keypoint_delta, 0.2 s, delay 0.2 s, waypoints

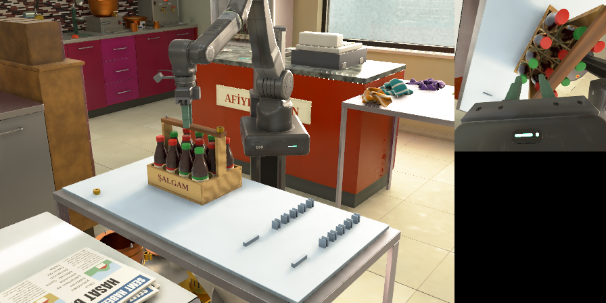R -135 455 1534, 1 100 0, 11 0 99, 36. Base. Camera 724, -1 34 94, 100 2 0

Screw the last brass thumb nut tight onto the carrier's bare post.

R411550510524500503472500497 B499500500
